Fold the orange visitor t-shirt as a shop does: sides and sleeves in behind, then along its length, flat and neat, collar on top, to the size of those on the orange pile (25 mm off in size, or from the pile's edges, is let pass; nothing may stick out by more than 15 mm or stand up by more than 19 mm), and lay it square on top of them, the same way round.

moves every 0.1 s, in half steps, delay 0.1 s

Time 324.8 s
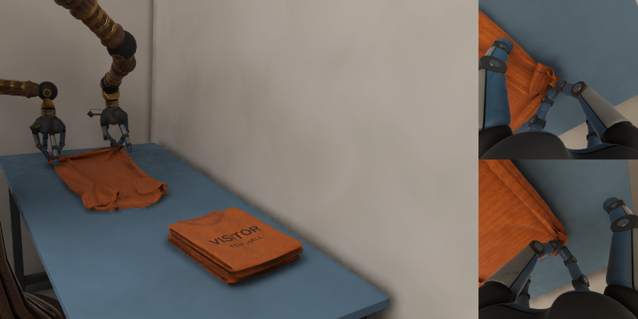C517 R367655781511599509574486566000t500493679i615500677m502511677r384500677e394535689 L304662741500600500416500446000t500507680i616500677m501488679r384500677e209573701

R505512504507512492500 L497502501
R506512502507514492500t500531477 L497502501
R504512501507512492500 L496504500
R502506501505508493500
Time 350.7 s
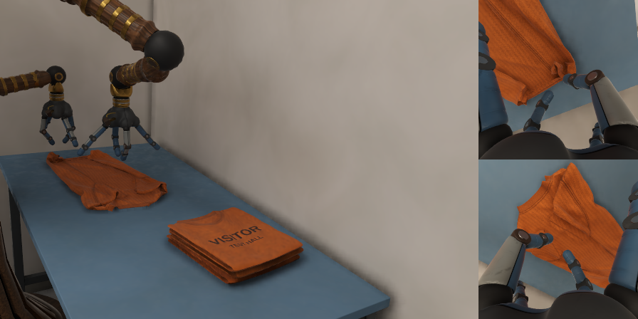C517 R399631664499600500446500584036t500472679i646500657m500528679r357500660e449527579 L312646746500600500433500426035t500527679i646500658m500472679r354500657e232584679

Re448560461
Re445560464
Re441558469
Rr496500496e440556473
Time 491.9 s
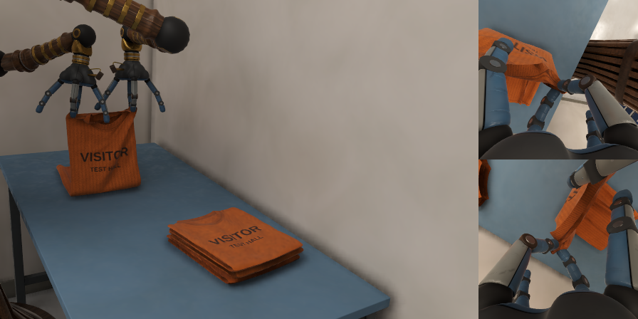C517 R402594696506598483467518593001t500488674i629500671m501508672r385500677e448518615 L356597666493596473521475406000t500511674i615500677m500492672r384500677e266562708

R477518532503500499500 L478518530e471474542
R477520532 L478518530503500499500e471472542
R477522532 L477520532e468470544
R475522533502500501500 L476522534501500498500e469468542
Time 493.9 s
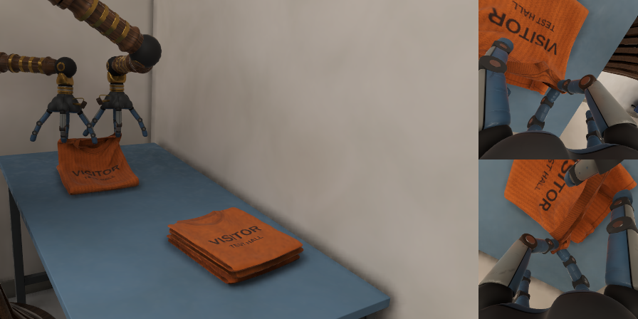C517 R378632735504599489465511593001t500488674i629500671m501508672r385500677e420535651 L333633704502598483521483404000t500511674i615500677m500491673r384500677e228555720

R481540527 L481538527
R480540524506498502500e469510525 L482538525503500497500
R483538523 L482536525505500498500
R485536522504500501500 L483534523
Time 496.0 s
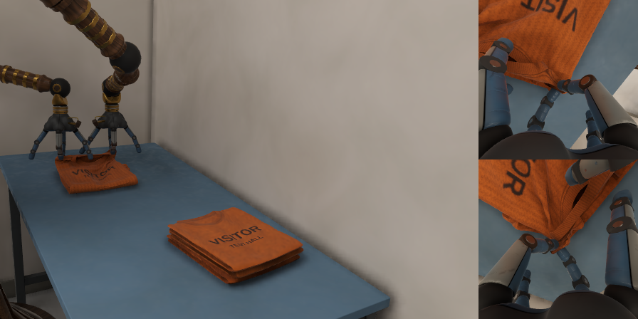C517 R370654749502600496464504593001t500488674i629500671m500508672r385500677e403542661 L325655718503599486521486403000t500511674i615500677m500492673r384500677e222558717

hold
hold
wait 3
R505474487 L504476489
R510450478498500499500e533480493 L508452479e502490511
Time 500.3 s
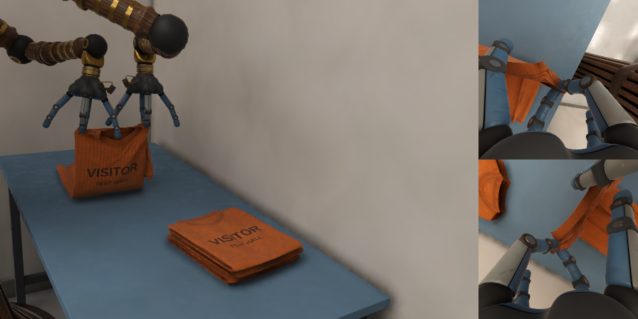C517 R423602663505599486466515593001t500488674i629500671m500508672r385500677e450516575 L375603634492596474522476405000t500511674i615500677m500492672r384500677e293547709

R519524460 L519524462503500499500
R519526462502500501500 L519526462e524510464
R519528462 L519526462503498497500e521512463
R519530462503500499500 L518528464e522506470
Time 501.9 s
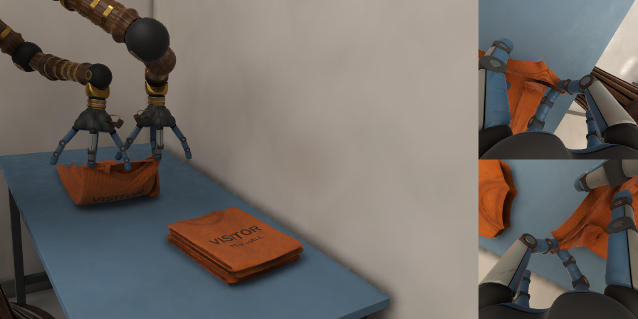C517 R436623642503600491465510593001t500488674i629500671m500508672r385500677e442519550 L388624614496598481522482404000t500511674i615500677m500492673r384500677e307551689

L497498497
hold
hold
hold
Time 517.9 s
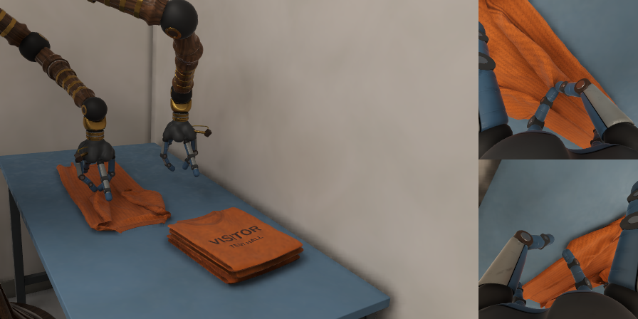C517 R452642675500600500416500446030t500475679i646500658m500525679r354500658e455506594 L385654637500600500416500447000t500506676i646500657m500488676r353500657e310542697

hold
hold
hold
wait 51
L514488497503500497500
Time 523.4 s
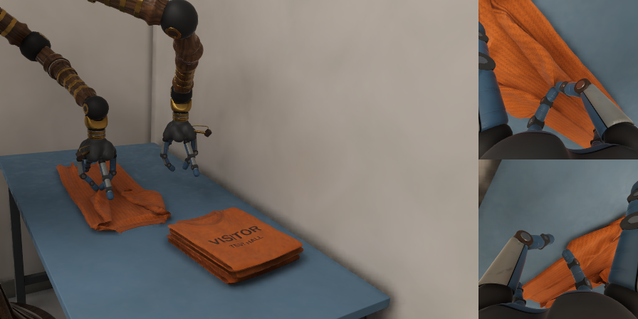C517 R452642675500600500416500446030t500475679i646500658m500525679r354500658e455506594 L385654637500600500416500446000t500505676i646500657m500488676r353500657e310542697

L530478494504500495500
L536476495505500493500
L536480496505500493500
L536484496505500493500e523484483
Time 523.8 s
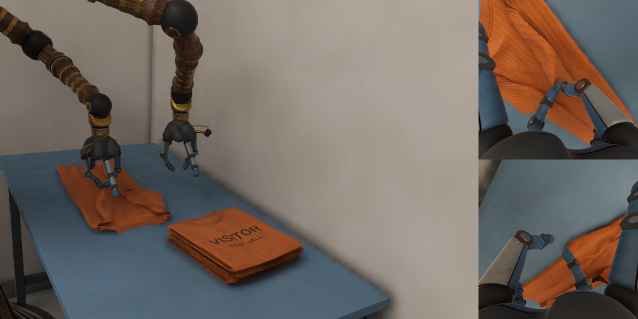C517 R452642675500600500416500446030t500475679i646500658m500525679r354500658e455506594 L392650637504600503416505446000t500505676i646500657m500488676r353500657e315540694

L534488496505500493500e522484481
L533490493503500493500e521490478
L534494496504500491500e519492477
L534498494505500491500
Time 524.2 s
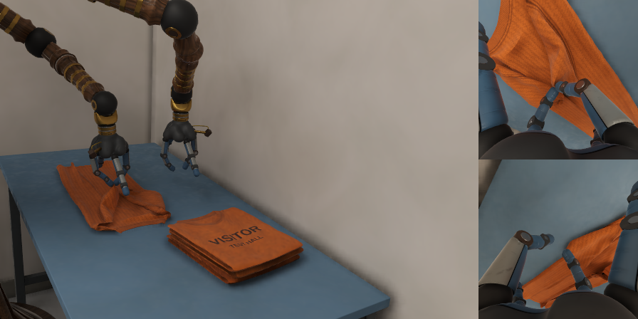C517 R452642675500600500416500446030t500475679i646500658m500525679r354500658e455505594 L400648636508600505416510446000t500505676i646500657m500488676r353500657e318538691

L536502495505498491500
L537508493505500491500
L535512492505500491500
L533514491505500491500
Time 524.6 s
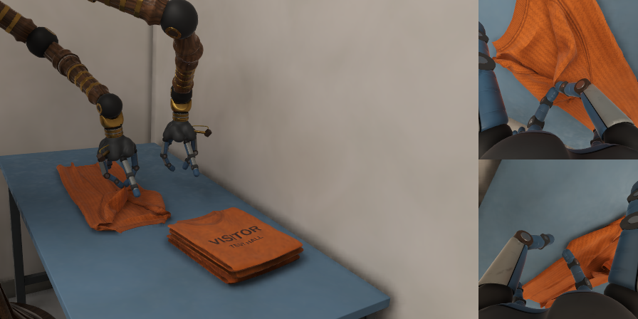C517 R452642675500600500416500446030t500475679i646500658m500525679r354500658e455505594 L409649635513599509417516447000t500505676i646500657m500488676r354500657e322537685

L533514493504500491500
L528514494503500493500
L523514496503500493500
L517514496
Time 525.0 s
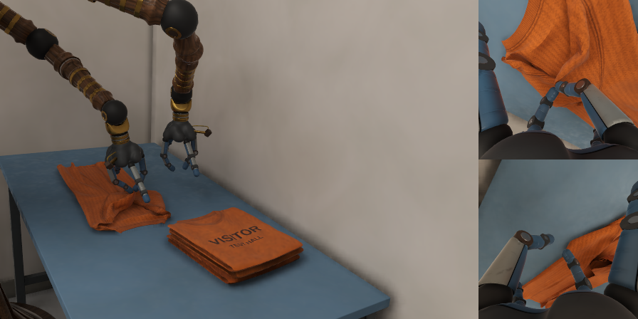C517 R452642675500600500416500446030t500475679i646500658m500525679r354500658e455505594 L417652634518598512418522447000t500505676i646500657m500488676r354500657e325538676

L514514497502500494500e511498470
L511512498
L511512500503502497500
L510514497
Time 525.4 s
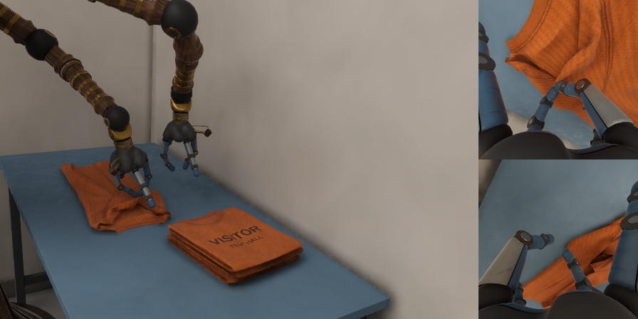C517 R452642675500600500416500446030t500475679i646500658m500525679r354500658e455505594 L421656633521597514419525447000t500505675i646500657m500488676r354500657e327538670

L507514498501500496500
L503512499
L500512500
hold
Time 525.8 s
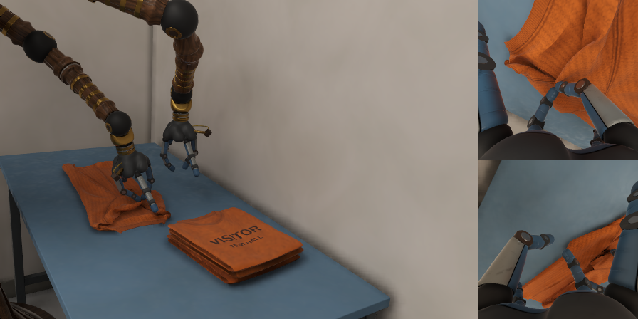C517 R452642675500600500416500446030t500475679i646500658m500525679r354500658e455505594 L424660633523596515419527448000t500505675i646500657m500488676r354500657e328539664

hold
hold
L498498499
hold
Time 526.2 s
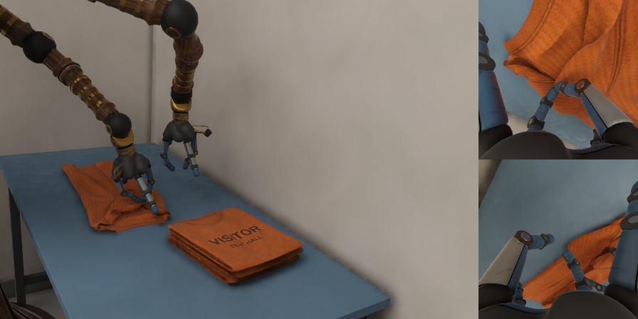C517 R452642675500600500416500446030t500475679i646500658m500525679r354500658e455505594 L424661633523596515419527448000t500505675i646500657m500488676r354500657e328539664

hold
hold
hold
L496496499
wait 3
L492498510
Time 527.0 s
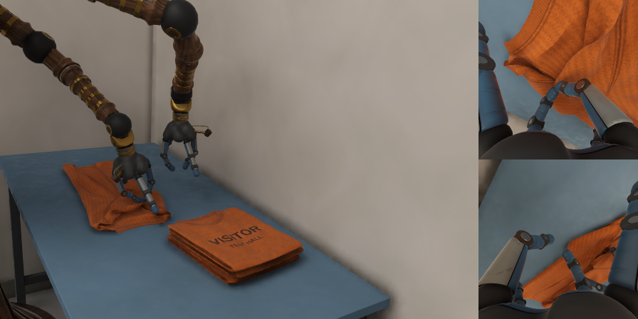C517 R452642675500600500416500446030t500475679i646500658m500525679r354500658e455505594 L424661633523596515419527448000t500505675i646500657m500488676r354500657e328539664

L488500519
L487502523
L488502521
L487504517
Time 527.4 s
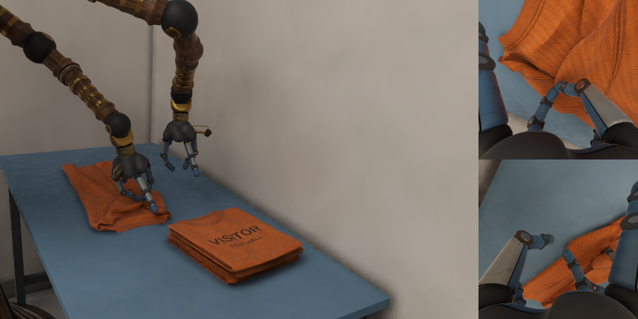C517 R452642675500600500416500446030t500475679i646500658m500525679r354500658e455505594 L422661637523596515419527448000t500505675i646500657m500488676r354500657e326540669

L488506515
L488506510
L488506508
L492504505
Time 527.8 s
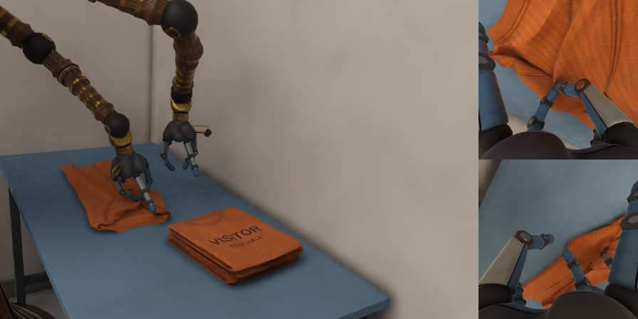C517 R452642675500600500416500446030t500475679i646500658m500525679r354500658e455505594 L421663640523596515419527448000t500505675i646500657m500488676r354500657e325541671

L493500502
hold
hold
Lt500505500m500490503
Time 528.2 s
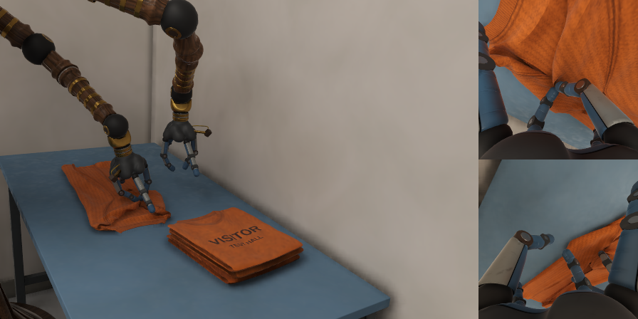C517 R452642675500600500416500446030t500475679i646500658m500525679r354500658e455505594 L420664641523596515419527448000t500505675i646500657m500488676r354500657e324542672

Lt500512502
Lt500514503
Lt500512503
hold
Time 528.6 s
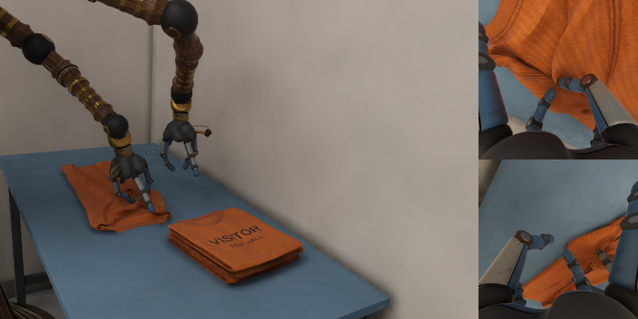C517 R452642675500600500416500446030t500475679i646500658m500525679r354500658e455505594 L420664641523596515419527448020t500517677i646500657m500478679r354500657e324542672

hold
hold
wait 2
R494498498 L496486500
R493498497 L496476500e506488513
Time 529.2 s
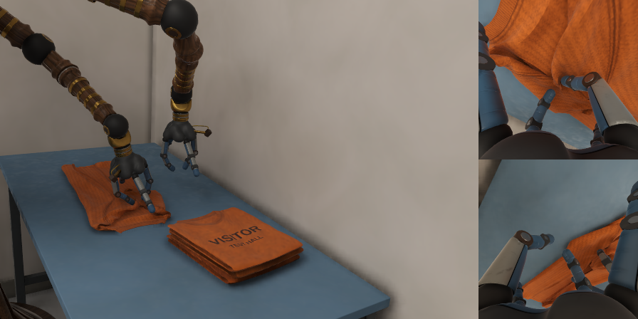C517 R452642675500600500416500446030t500475679i646500658m500525679r354500658e455505594 L420663641523596515419527448024t500522678i646500657m500478679r354500657e324542672

R490498498 L494472500497500501500e507486515
R490500498 L492472499497500503500
R489500496 L490472498499500504500
R489500496 L485474499499500504500
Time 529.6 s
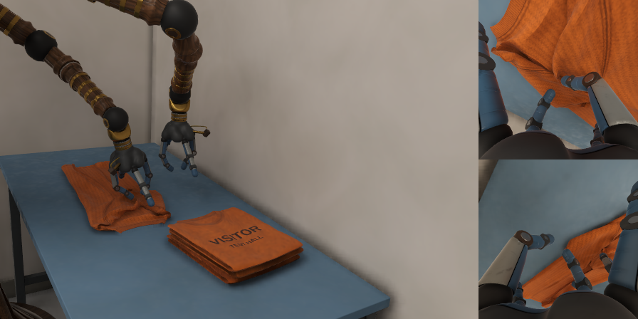C517 R450642675500600500416500446030t500475679i646500658m500525679r354500658e455506594 L419657641522597514419526448025t500522678i646500657m500478679r354500657e324539677

R489500496 L478472500496502505500
R486502497 L468472505496502505500
R484502496500498500500 L455472511496504505500e487492546
R482502495 L444472513497506507500
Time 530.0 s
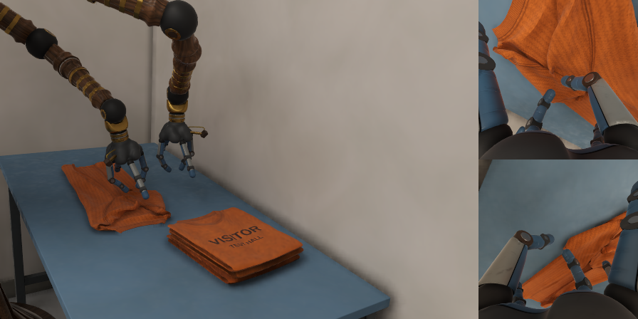C517 R448643674500600500416500446030t500475679i646500658m500525679r354500658e455506594 L412651642519598511417522449025t500522678i646500657m500478679r354500657e320537688

R482504495 L434472516496508509500
R481506495 L427474517495508509500e465494559
R479508494 L424474520495508509500e462492560
R477508493 L423474522496510509500e462492556
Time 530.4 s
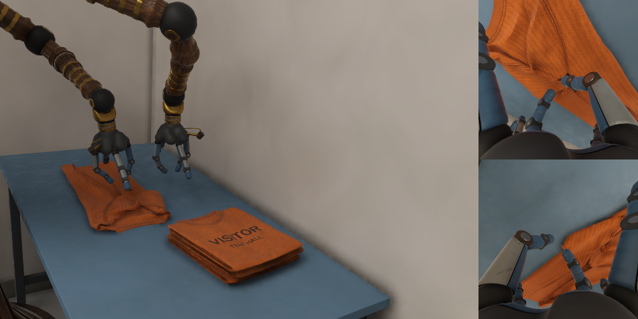C517 R444645674500600500416500446030t500475679i646500658m500525679r354500658e455507594 L399646645515599507413516453025t500522678i646500657m500478679r354500657e314536699

R477508493 L423478522496512509500e463492552
R477508493 L426482519496512509500e465490547
R477510493 L433484519499512508500e467490541
R479510494e491526490 L437486519499512508500e469488535
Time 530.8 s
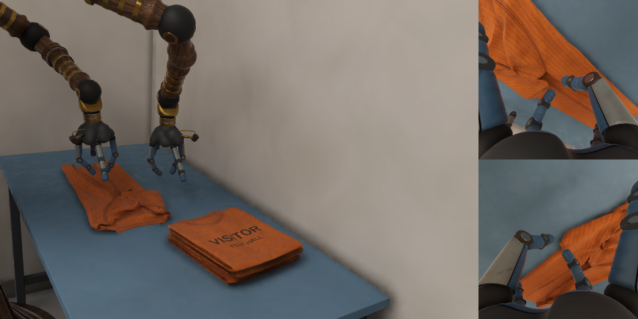C517 R440647672500600500416500446030t500475679i646500658m500525679r354500658e454509593 L382641650510599503409510461025t500522678i646500657m500478679r354500657e304535712

R479510492e489532485 L439488520497512507500e470486534
R481508493e490528488 L441490520498514506500e472484534
R482508495e492522493 L443490521500516506500
R485508494 L443488521500518506500
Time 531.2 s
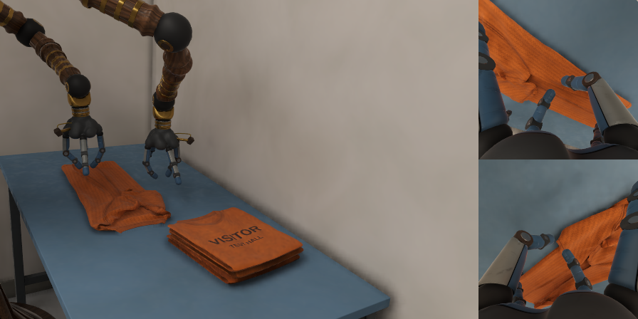C517 R436650671500600500416500446030t500475679i646500658m500525679r354500658e452516590 L367638654506600501404506472025t500522678i646500657m500478679r354500657e295531723

R485508494 L443490521500520506500
R485508494 L443492521500522506500
R485508494 L443492519500522504500e476476529
R487508495 L443494521500522504500e478472530
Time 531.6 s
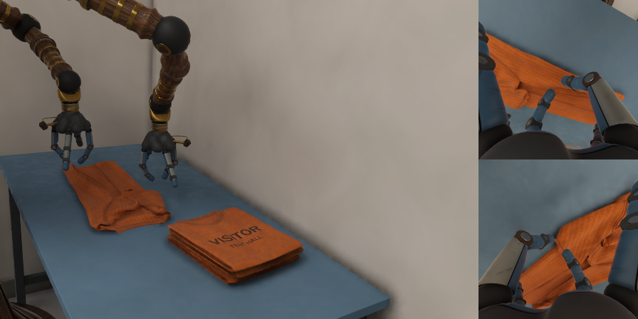C517 R433652670500600500416500446030t500475679i646500658m500525679r354500658e451517589 L356637659503600500401503486025t500522678i646500657m500478679r354500657e289528728

R487510495 L445496522499524504500e477472528
R489510494 L449496521499522504500
R493504497 L468498511500514504500
L488500504501504503500
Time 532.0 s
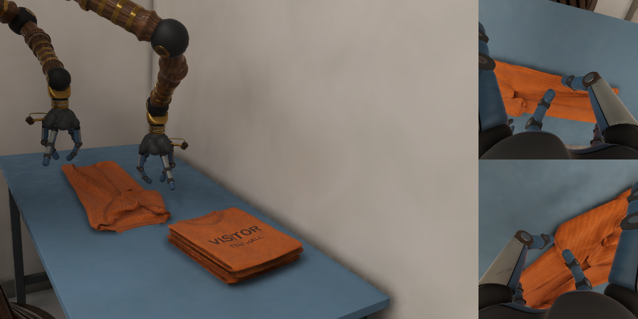C517 R431654669500600500416500446030t500475679i646500658m500525679r354500658e450519589 L345636663501600500400501503025t500522678i646500657m500478679r354500657e283522735

hold
R499498497
hold
hold
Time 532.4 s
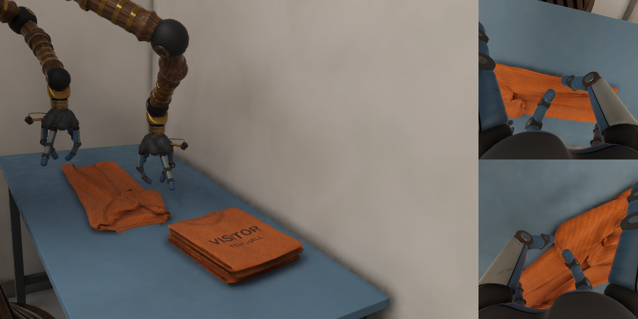C517 R431654669500600500416500446030t500475679i646500658m500525679r354500658e450519589 L345636664500600500400500504025t500522678i646500657m500478679r354500657e283522735

R502508501t500501499m500498499
R506518500t500508496i497500502m500489495r503500503
R508522501t500502500i500500499m500498500r499500500
R508520501t500504498i499500501m500493497r501500501
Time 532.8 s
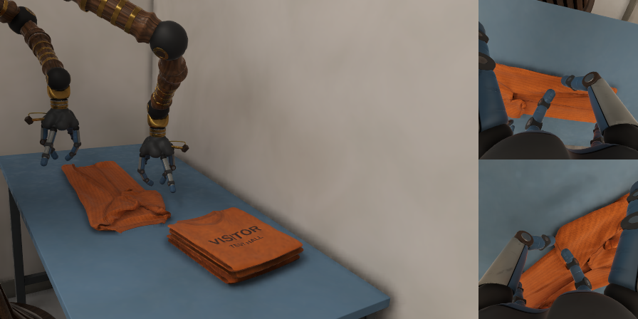C517 R432657670500600500416500446020t500480677i644500659m500519677r355500658e450521590 L345636664500600500400500504025t500522678i646500657m500478679r354500657e283522735

R504518500t500512493i496500504m500482489r504500503
R503518499t500501500i501500500m500498500r500500499
R500516500t500504499i496500503m500493497r499500499
R500514500t500508496i494500505m500488493r501500500
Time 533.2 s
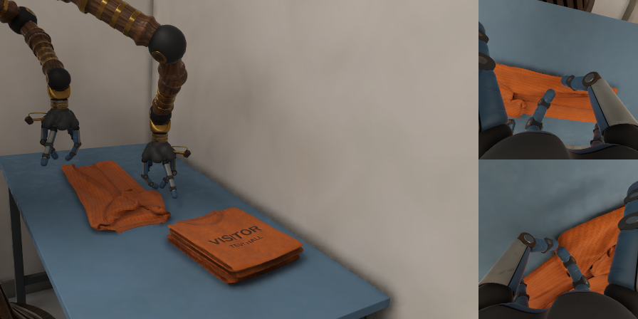C517 R434662670500600500416500446007t500485675i644500660m500511673r361500663e448523591 L345636664500600500400500504025t500522678i646500657m500478679r354500657e283522735

R498514499t500494503i503500497m500510505r493500494e491520501
R498514499e488526493
R498514499t500491505r490500492e486528492
R499510497r496500497e486524492
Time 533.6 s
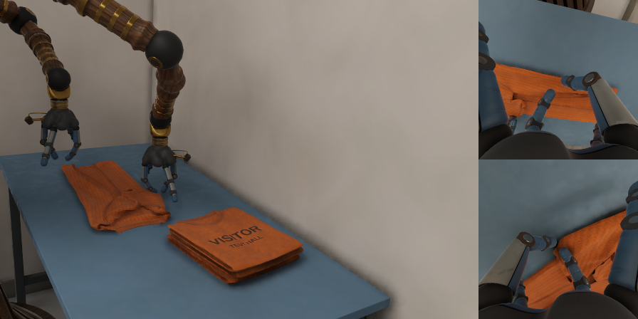C517 R434666670500600500416500446018t500480678i645500659m500518677r356500659e446527591 L345636664500600500400500504025t500522678i646500657m500478679r354500657e283522735

R497506497
R498500499
hold
hold
Rt500510500m500493499
